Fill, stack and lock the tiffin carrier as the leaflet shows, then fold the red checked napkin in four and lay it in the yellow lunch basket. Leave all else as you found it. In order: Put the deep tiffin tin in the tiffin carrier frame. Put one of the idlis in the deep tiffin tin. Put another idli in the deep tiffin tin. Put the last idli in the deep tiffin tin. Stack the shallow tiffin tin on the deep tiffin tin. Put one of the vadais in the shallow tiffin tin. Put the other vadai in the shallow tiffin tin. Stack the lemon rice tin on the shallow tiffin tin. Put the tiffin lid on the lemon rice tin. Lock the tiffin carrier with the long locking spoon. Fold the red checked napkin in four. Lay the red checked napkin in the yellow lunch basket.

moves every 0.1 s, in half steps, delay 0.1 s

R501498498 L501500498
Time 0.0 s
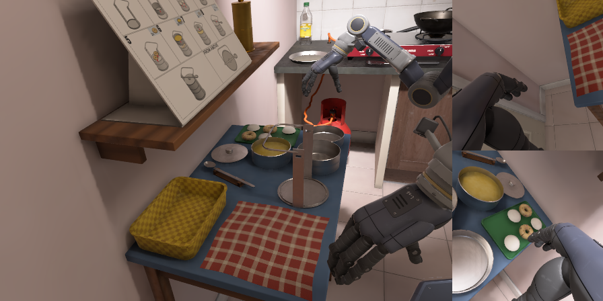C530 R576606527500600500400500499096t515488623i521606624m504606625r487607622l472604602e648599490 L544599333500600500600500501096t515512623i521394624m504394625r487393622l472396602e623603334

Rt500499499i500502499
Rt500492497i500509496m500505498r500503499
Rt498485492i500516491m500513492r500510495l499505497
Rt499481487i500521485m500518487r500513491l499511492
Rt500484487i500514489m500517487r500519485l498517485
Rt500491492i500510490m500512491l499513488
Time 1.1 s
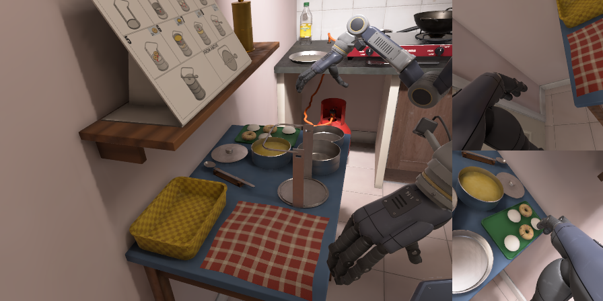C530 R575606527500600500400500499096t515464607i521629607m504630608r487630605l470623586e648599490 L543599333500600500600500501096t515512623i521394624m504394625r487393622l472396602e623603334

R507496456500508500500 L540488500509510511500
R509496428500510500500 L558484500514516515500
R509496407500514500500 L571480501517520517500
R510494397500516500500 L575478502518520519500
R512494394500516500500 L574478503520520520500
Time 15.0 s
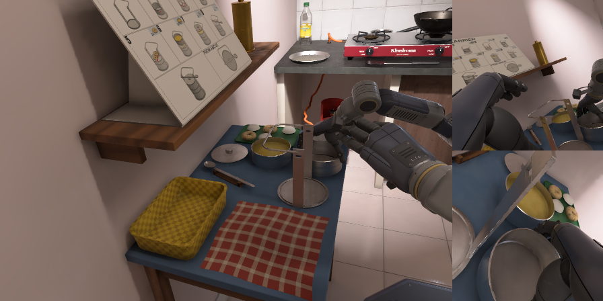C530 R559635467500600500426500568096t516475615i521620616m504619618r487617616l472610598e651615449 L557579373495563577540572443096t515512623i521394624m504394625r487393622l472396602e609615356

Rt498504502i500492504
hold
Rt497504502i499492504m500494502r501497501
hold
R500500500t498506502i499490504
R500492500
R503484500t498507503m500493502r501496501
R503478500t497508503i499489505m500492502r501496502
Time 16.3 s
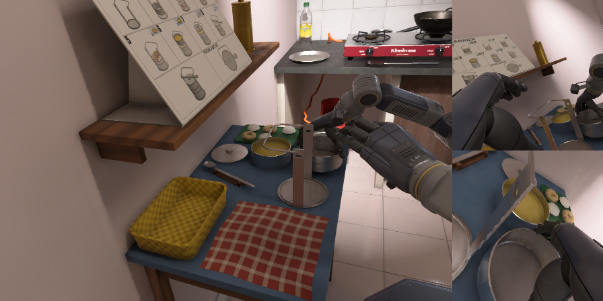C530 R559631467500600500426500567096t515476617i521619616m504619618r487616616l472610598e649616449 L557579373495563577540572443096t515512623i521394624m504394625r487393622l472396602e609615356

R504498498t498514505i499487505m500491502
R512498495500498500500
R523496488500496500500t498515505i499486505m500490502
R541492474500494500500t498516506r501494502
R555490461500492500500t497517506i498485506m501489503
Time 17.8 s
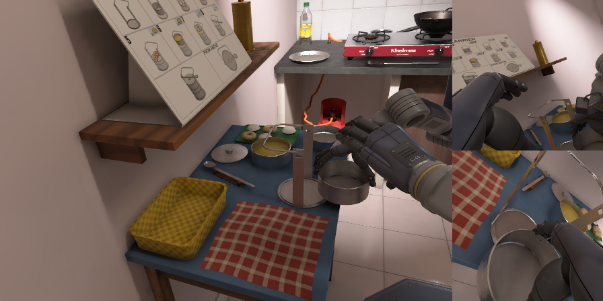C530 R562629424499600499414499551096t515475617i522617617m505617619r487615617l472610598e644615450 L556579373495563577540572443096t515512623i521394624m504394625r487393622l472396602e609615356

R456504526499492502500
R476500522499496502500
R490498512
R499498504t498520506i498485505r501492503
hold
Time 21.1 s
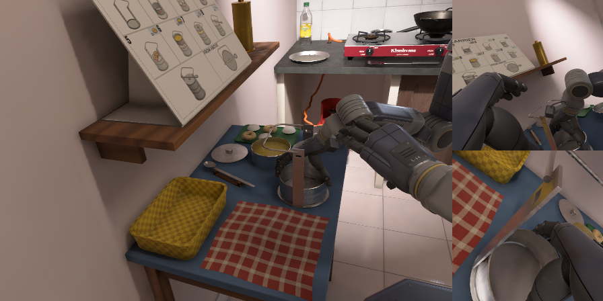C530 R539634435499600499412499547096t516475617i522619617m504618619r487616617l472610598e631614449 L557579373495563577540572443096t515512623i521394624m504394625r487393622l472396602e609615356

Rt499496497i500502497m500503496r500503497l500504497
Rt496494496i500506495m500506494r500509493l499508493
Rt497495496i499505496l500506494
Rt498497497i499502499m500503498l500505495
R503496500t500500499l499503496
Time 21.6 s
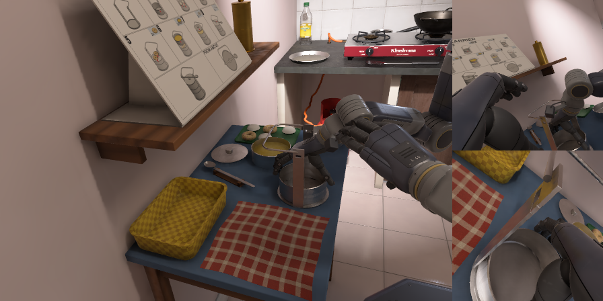C530 R539634435499600499412499547096t514469612i522625611m504625613r487624610l471618592e631614449 L556579373495563577540572443096t515512623i521394624m504394625r487393622l472396602e609615356

R503488500r501500500
R504476498t501501501
R506464500m500499500
R506464500
R504474498
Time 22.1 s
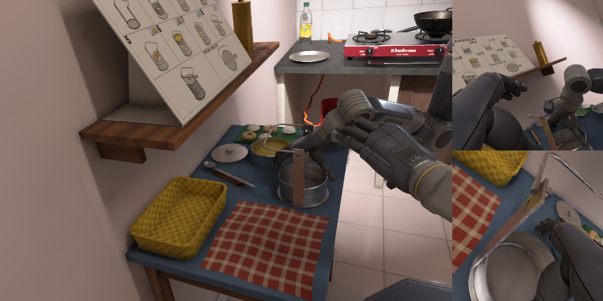C530 R539629435499600499412499547096t515469612i521625612m504625613r488626609l471618591e629613449 L556579373495563577540572443096t515512623i521394624m504394625r487393622l472396602e609615356

R504484498
hold
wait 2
Ri500499501m500499501
Rt500504503i498495504m499480505r499491504l500502498
Rt502510507i496488508m500444497r499459507l501481512
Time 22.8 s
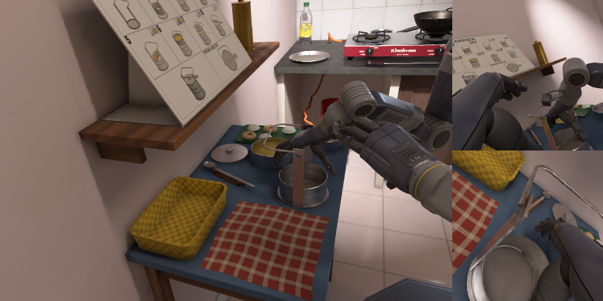C530 R540626435499600499412499547096t515469612i521624612m504624613r488626609l471618591e628613448 L556579373495563577540572443096t515512623i521394624m504394625r487393622l472396602e609615356

Rt500515510i495484510m501431476r501424483l505444512
Rt499515508i496486508m502446462r503430459l507425485
Rt501510505r502461453l506445456
Rt500505502r501490476l502477461
Rm501498493
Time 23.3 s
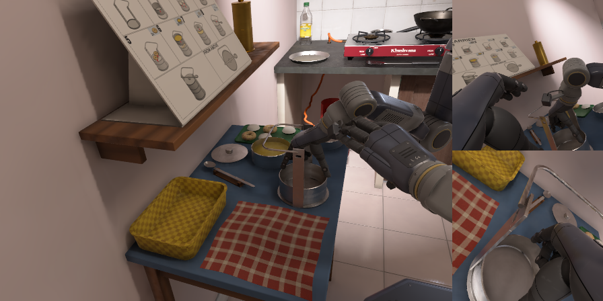C530 R540626435499600499412499547075t515486622i515606623m505546583r489541577l478541580e628613448 L556579373495563577540572443096t515512623i521394624m504394625r487393622l472396602e609615356

Rm501499494r501500498l500500495
R508498497t499508501i500492501r501500496l501501497
R516496490501504498500t499512501i500489501r500500496
R534494479501508498500t500513501i500485501
R559490466504514498500t500512500i500493500
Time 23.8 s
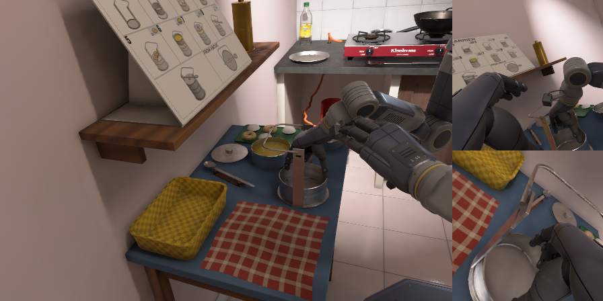C530 R541626434499600499412500548060t515495624i515597625m507544574r490540567l479539560e628613448 L556579373495563577540572443096t515512623i521394624m504394625r487393622l472396602e609615356

R579490470505520497500t500505500i500494500
R587488494505524494500t500505500i500496500
R580486530505524494500t500509500i500489500m500500499r500500499l500500499
R559488569504524495500t500502500i500498500m499500500l501500500
R538490596504522495500
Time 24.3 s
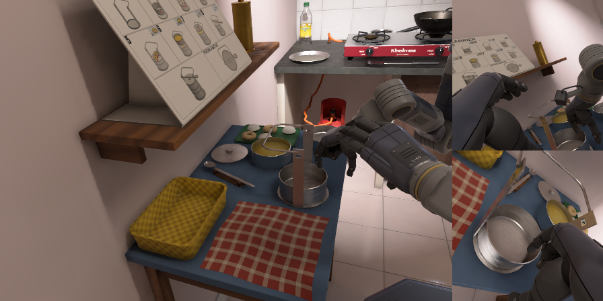C530 R560622431502600503422500563041t515508625i515585625m507544574r490540566l479539559e635614448 L557579373495563577540572443096t515512623i521394624m504394625r487393622l472396602e609615356

R523492605504520495500m500500501
R513496604504516495500
R505500605504516495500
R496504602504516495500
R489508601504514495500
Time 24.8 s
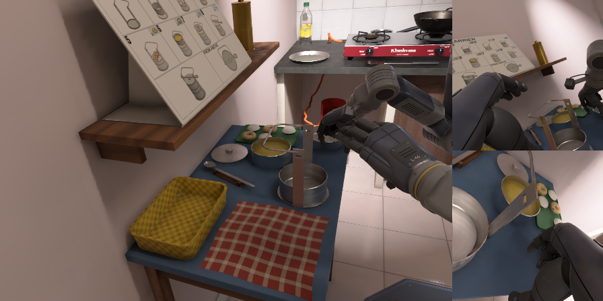C530 R566621459507600505435500576042t515508624i515585625m506544575r490540566l479539559e642615450 L556579373495563577540572443096t515512623i521394624m504394625r487393622l472396602e609615356

R480512599504514498500
R473516596504514498500
R469518594504512498500
R466518595503512500500
R466518592503512500500
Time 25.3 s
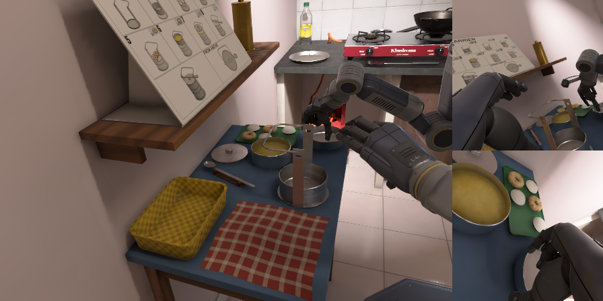C530 R560625486511599507446501584042t515508624i515586625m506544575r490540566l479539559e635614451 L556579373495563577540572443096t515512623i521394624m504394625r487393622l472396602e609615356

R466518592504512498500
R467520593504512498500
R466520595503510500500
R465518589503510500500
R469516582503510500500
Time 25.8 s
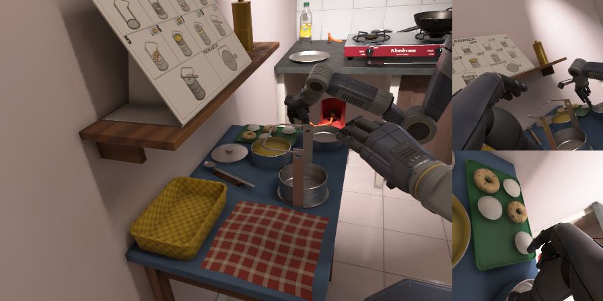C530 R551631512514599507455500589042t515508624i515586625m506544575r490540566l479539559e622611457 L556579373495563577540572443096t515512623i521394624m504394625r487393622l472396602e609615356

R476512564504508501500
R485506542504506501500
R492502522
hold
hold
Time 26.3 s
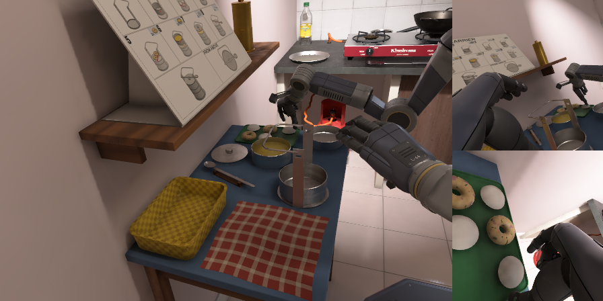C530 R545634528515598508461499592042t515508624i515586625m506544575r490540566l479539559e614606463 L557579373495564577540572443096t515512623i521394624m504394625r487393622l472396602e609615356

hold
hold
hold
R500498497
hold
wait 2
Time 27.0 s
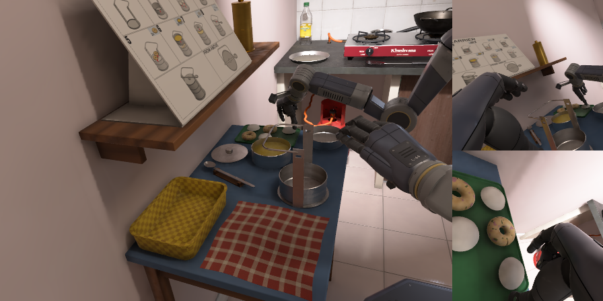C530 R545634527515599508461498592042t515508624i515586625m506544575r490540566l479539559e614606463 L557579373495563577540572443096t515512623i521394624m504394625r487393622l472396602e609615356

R501506498
R503514500
R503526500
R503532500500500497500
R503528500
R503518500
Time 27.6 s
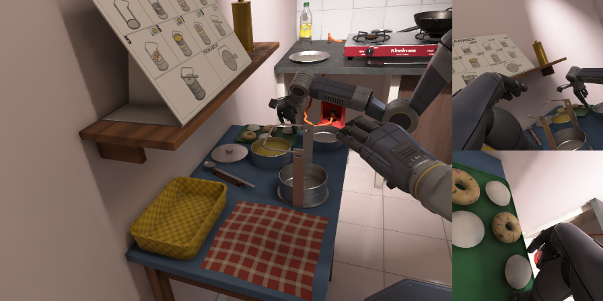C530 R545639527516598508461499592042t515508624i515586625m506544575r490540566l479539559e615607463 L557579373495563577540572443096t515512623i521394624m504394625r487393622l472396602e609615356

R503508500
hold
hold
Rt500508500i500491500
Rt500512500i500487500
Rt500511500i500488500
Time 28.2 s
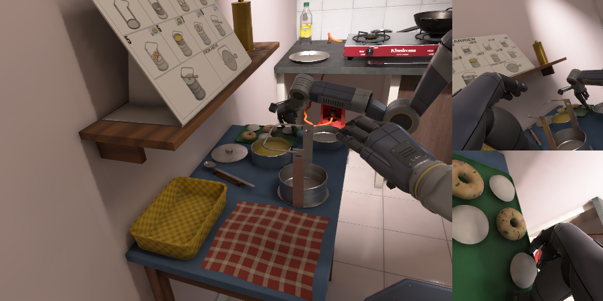C530 R545641527516598508461499592040t515509624i515584625m506544575r490540566l479539559e616607463 L557579373495563577540572443096t515512623i521394624m504394625r487393622l472396602e609615356

Rt500501500i500499500
Rt501502500i501496500m500500499l500500499
Rm500500497r500500497l500500498
Rt500505499i500494499l500500497
Ri500494499m500500497r500500497
Rt500506499m500500497r500501497l500500498
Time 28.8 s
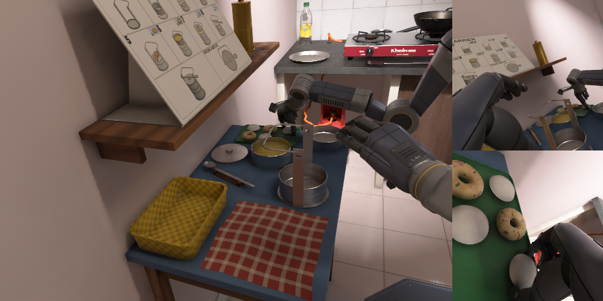C530 R545641527516598508461499592031t515514625i515576625m506544572r490540563l479539557e616607463 L557579373495563577540572443096t515512623i521394624m504394625r487393622l472396602e609615356

Rm500500497l500501498
Rm500500497
R500490500
R500476503
R502464491
R509458468
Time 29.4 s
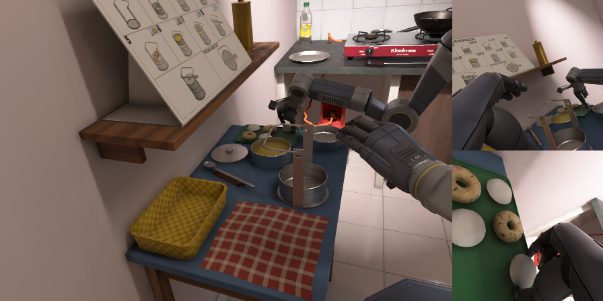C530 R545638528516598508461499592030t515515624i515576625m506544567r490541561l478540555e615607463 L557579373495564577540572443096t515512623i521394624m504394625r487393622l472396602e609615356

R517464438500502500500
R524474415
R525482400500502500500
R527482396
R527478396500502500500
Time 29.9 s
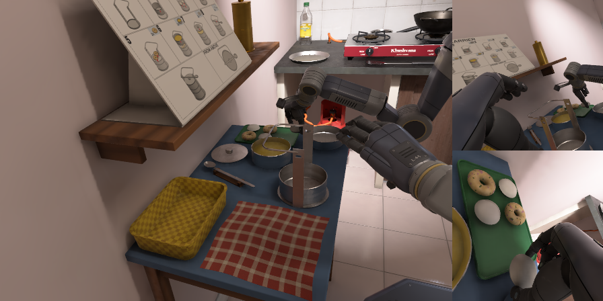C530 R550631507516598509462498593030t515515624i515576625m506544567r490541561l478540555e620610457 L557579373495563577540572443096t515512623i521394624m504394625r487393622l472396602e609615356

R527478396
R527478396498502499500
R527478396498504499500
R527478396
R527478396498502499500
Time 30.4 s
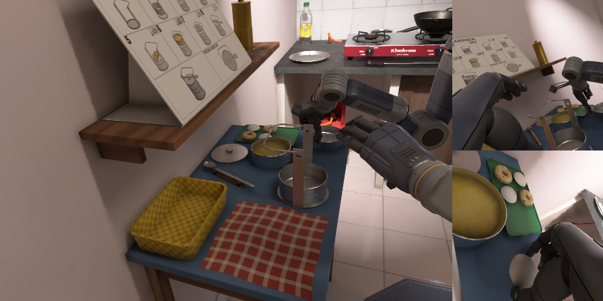C530 R556624479515598508464498593030t515515624i515576625m506544567r490541561l478540555e627612451 L557579373495563577540572443096t515512623i521394624m504394625r487393622l472396602e609615356

R525480407e498498472
R519482426e501498450
R515486439500502500500e505496433
R517488443e509494428
R518486436e513488424
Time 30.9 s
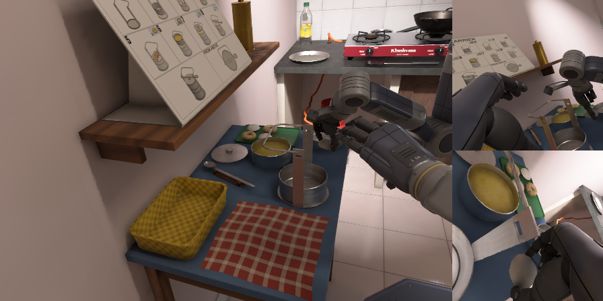C530 R562620457516598508466498594030t515515624i515576625m506544567r490541561l478540555e628612440 L556579373495563577540572443096t515512623i521394624m504394625r487393622l472396602e609615356

R520484425e518482418
R508490420e515476415
R479506424t499505500r500501499e500468418
R448520441498504499500e481456421
R427528477500508500500e461452435
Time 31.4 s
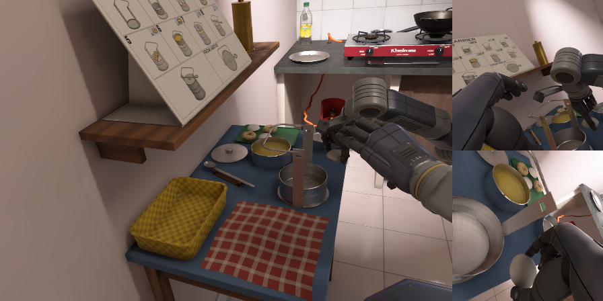C530 R561619438516598508466498594031t515514624i515576625m506544567r490541560l478540555e631607418 L557579373495563577540572443096t515512623i521394624m504394625r487393622l472396602e609615356

R427526505499510502500e450460462
R447518512499508502500
R471508509500506503500
R490502505
hold
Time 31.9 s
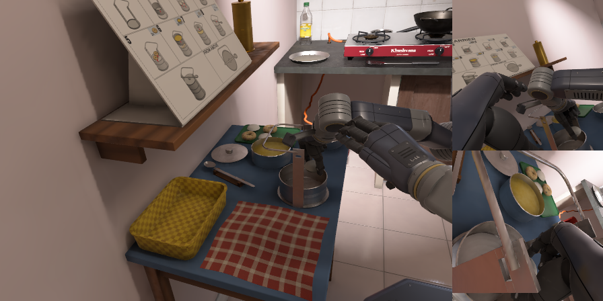C530 R546624437516598507473498596031t514514624i515576625m506544567r490541560l478540555e621598409 L556579373495563577540572443096t515512623i521394624m504394625r487393622l472396602e609615356

hold
R502498501
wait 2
R503500503
hold
R503498503
R503498503
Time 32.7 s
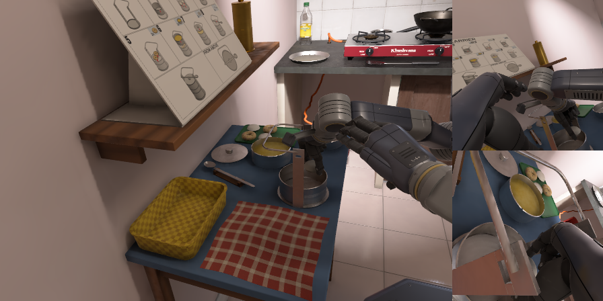C530 R546624438516599507473498596031t514514624i515576625m506544567r490541560l478540555e621598409 L556579373495563577540572443096t515512623i521394624m504394625r487393622l472396602e609615356

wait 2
R502506501
R502518501
R503536500t501506500
R503550500
R503552503
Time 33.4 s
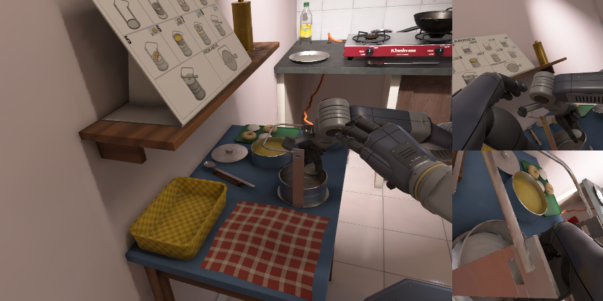C530 R546628438516598507473498596030t514515625i515576625m506544567r490541560l478540555e621599410 L556579373495563577540572443096t515512623i521394624m504394625r487393622l472396602e609615356

R503544503
R503534500
R503524500
R502512501
hold
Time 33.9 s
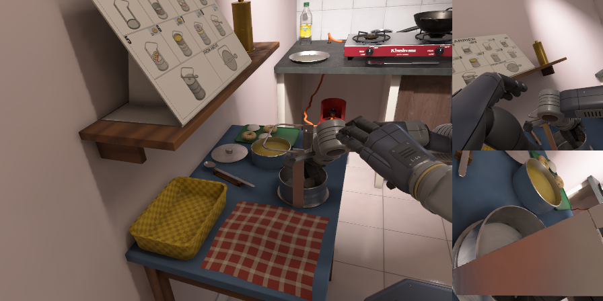C530 R546640438516599507473498596030t515515625i515576625m506544567r490541560l478540555e624602413 L556579373495563577540572443096t515512623i521394624m504394625r487393622l472396602e609615356

hold
R502498501498500499500t501504500
Rt500502500i500498500
Rt500499500i500501500
Rt500498500i500502500
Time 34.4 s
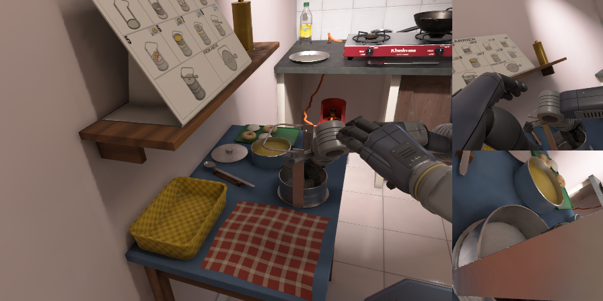C530 R546640438517598506473499596031t515514625i515576625m506544567r490541560l478540555e623601413 L556579373495563577540572443096t515512623i521394624m504394625r487393622l472396602e609615356

Rt500497500i500503500
Rt500496500i500504500
Rt500497500i500504500m500500501r500500501l500500501
Rt500499500i500503500m500500504r500499503l500499502
Rm500500505r500499504l501499503
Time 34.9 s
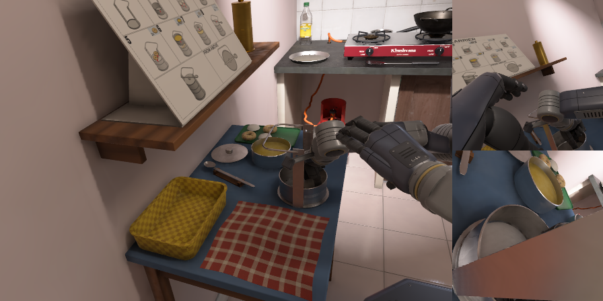C530 R546640438517598506473499596038t515510625i515581625m506544568r490541561l478540555e623601413 L556579373495563577540572443096t515512623i521394624m504394625r487393622l472396602e609615356

Rm500500504r500499503l501499503
Rm500500503r500500502
Rr500500502l500500502
Rr500500502l500500501
Rr500500502
R504488501
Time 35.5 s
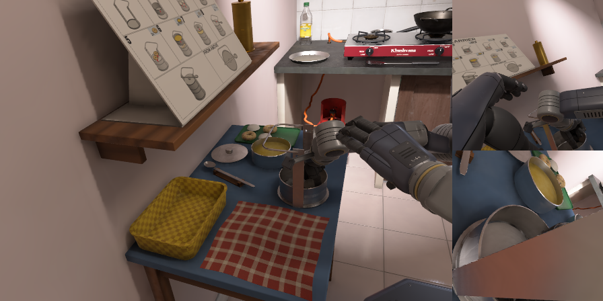C530 R546640438517598506473499596038t515510625i515582625m506544574r490540565l479539559e623601413 L556579373495563577540572443096t515512623i521394624m504394625r487393622l472396602e609615356

R502474501
R499450502
R499426502500498500500e486480480
R520420489502490501500
R552428474503482500500t500501499
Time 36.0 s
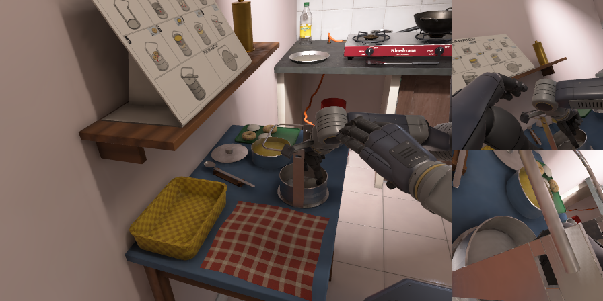C530 R546630438517598506472499596038t515510625i515582625m506544574r490540566l479539559e621599410 L556579373495563577540572443096t515512623i521394624m504394625r487393622l472396602e609615356

R575444478504476498500
R582458494505472497500
R566480533505468497500
R545500576505468497500
R536508600505468497500e544540578
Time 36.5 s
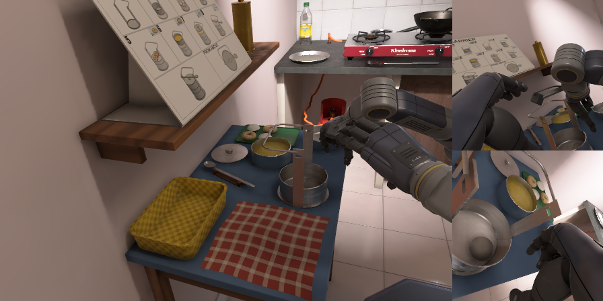C530 R562616437515598514451495587037t515511624i515582625m506544574r490540566l479539559e635606416 L557579373495563577540572443096t515512623i521394624m504394625r487393622l472396602e609615356

R536508602505466497500
R531508601505464497500
R520508602505464497500
R503508600507464498500
R484512598507464498500
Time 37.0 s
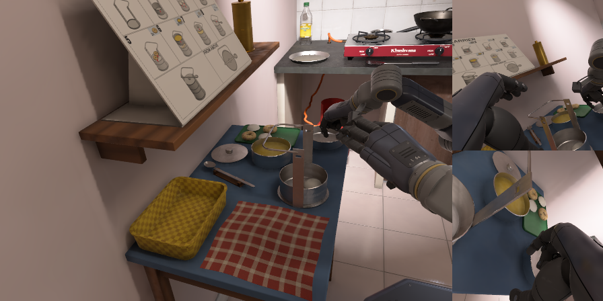C530 R570619465512597523425494566037t515511624i515582625m506544574r490540566l479539559e647615440 L557579373495563577540572443096t515512623i521394624m504394625r487393622l472396602e609616356

R462514589505464497500
R445516582505466497500
R435518578506466500500
R429518576506466500500e406480450
R429518576506466500500e394474472
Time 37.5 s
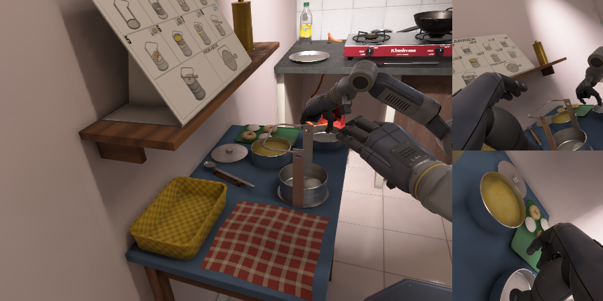C530 R559623489506595531407494537037t515511624i515582625m506544574r490540566l479539559e640614437 L556579373495563577540572443096t515512623i521394624m504394625r487393622l472396602e609615356

R427516575506464500500e397470500
R429516576508464499500e401468523
R429516576508466499500
R429516576506466500500
R428514578506464500500
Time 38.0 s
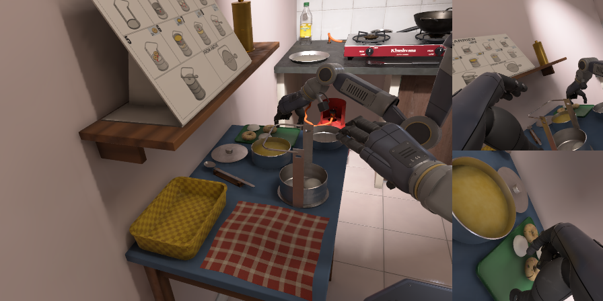C530 R539628511497593537400495506037t515511624i515582625m506544574r490540566l479539559e613606438 L556579373495563577540572443096t515512623i521394624m504394625r487393622l472396602e609615356

R428514578506464500500
R427514575506464500500
R430512572506466500500e443436593
R437510567506470500500
R452504549504476498500
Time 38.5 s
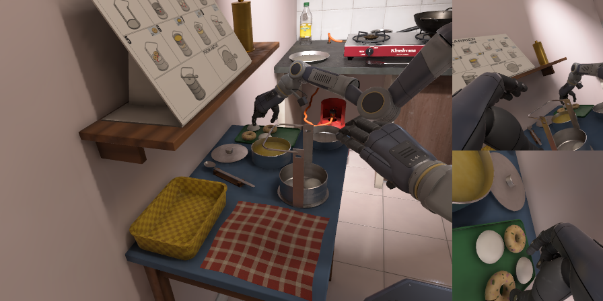C530 R520633532487591538404497474037t515511624i515582625m506544574r490540566l479539559e595593460 L556579373495563577540572443096t515512623i521394624m504394625r487393622l472396602e609615356

R471500530503484500500
R485498514503492500500
hold
hold
hold
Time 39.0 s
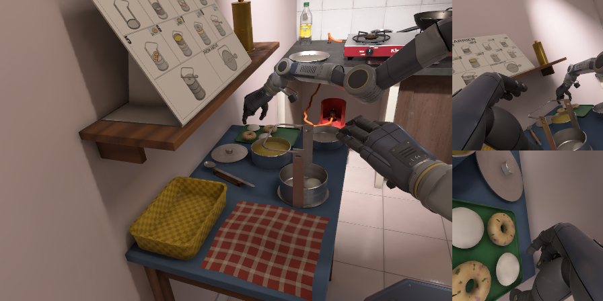C530 R512634541483591539408499462037t515511624i515582625m506544574r490540566l479539559e591583473 L557579373495563577540572443096t515512623i521394624m504394625r487393622l472396602e609615356

hold
R500498497
R500498494
R501498496
hold
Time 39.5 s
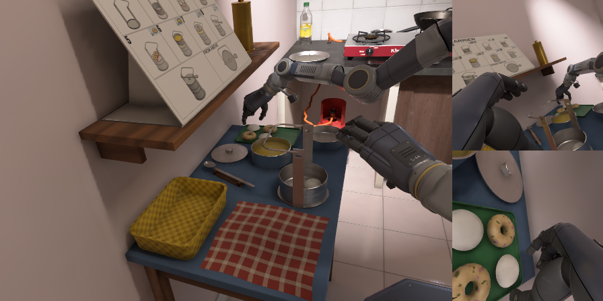C530 R512634540483591539408499462037t515511624i515582625m506544574r490540566l479539559e591584473 L557579373495564577540572443096t515512623i521394624m504394625r487393622l472396602e609615356

hold
R503506500499500502500t500497500i500503500
R503514500
R504526498
R503532497
R501528498
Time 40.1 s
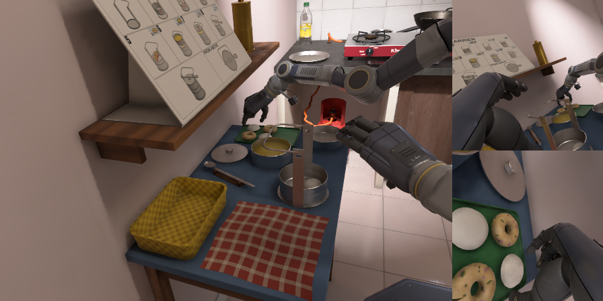C530 R512637540482591538408498462041t515509624i515585625m506544574r490540566l479539559e592584474 L557579373495564577540572443096t515512623i521394624m504394625r487393622l472396602e609615356

R500516500
R501506498
hold
hold
hold
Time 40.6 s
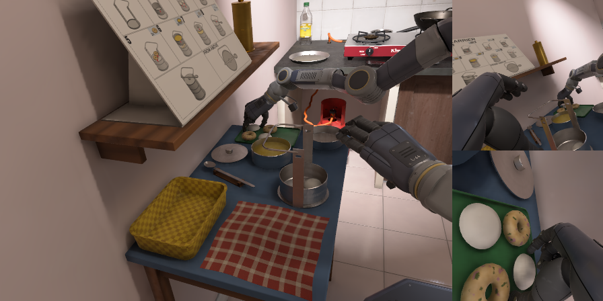C530 R512642540482591538408498462041t515508624i515585625m506544574r490540566l479539559e592585474 L557579373495563577540572443096t515512623i521394624m504394625r487393622l472396602e609615356

Rt500505500i500496500
Rt500513500i500488500
Ri500488500
Rt500510500i500489500
Rt501501500i501497500r500500499
Rt501502499i501496499m500500497r500500497l500501498
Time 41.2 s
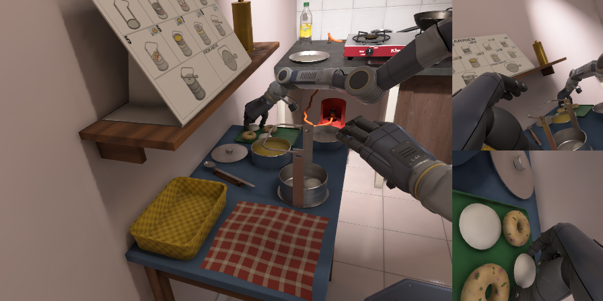C530 R512642540482591538408498462030t514515625i514578626m506544574r490540566l479539559e592585474 L557579373495564577540572443096t515512623i521394624m504394625r487393622l472396602e609615356

Rl501500497
Rt500507499i501494499m500500497r500500497l501500497
Rt500507500m500500497r500500497l500500498
hold
hold
Rm500500498r500501498l500501499
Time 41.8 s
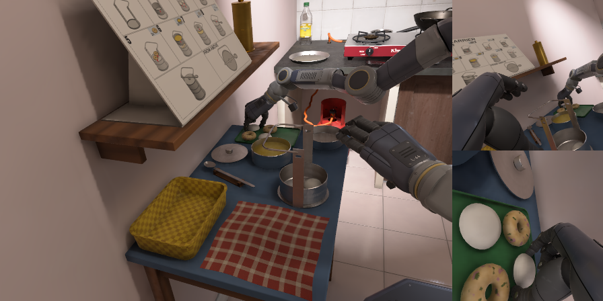C530 R512642540482591538408498462030t515515624i515577625m506544569r490540562l479540556e592585474 L557579373495564577540572443096t515512623i521394624m504394625r487393622l472396602e609615356

R503496500
R502484501
R501470498
R510460485
R524460466500498500500
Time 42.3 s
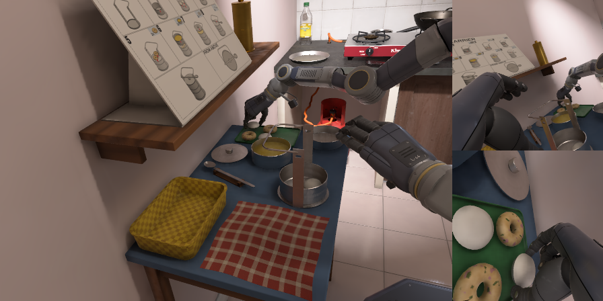C530 R512637540482591538408498462030t515516624i515577625m506544567r490541560l478540555e592584474 L557579373495564577540572443096t515512623i521394624m504394625r487393622l472396602e609615356

R541470440e513542430
R554482422e527552417
R559484413
R559482413
R560482415
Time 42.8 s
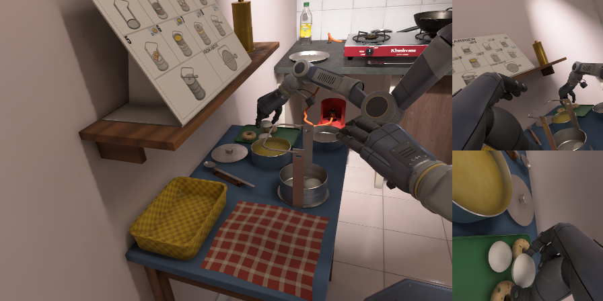C530 R525630521481590538408498461030t515516624i515577625m506544567r490541560l478540555e598596455 L557579373495564577540572443096t515512623i521394624m504394625r487393622l472396602e609615356

R560482415
R559482413498498499500e569538451
R560482412e574534458
R560480415
R560480415
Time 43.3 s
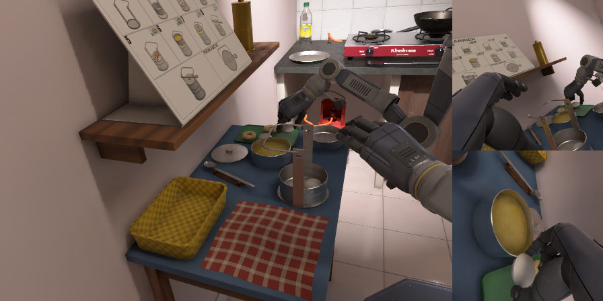C530 R541625498481590538408498460030t515516624i515577625m506544567r490541560l478540555e617608441 L557579373495563577540572443096t515512623i521394624m504394625r487393622l472396602e609615356

R560482415
R559482413
R560480415
R563480415500498500500
R557486409
